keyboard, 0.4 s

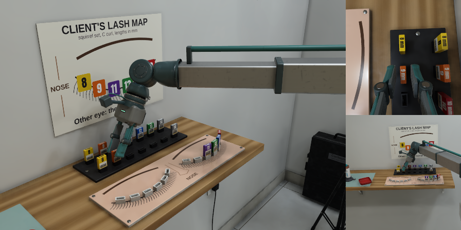R -161 416 777, -35 86 -37, -73 0 68, 23. Camera 461, 0 37 93, 100 1 0

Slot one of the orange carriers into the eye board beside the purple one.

> x23
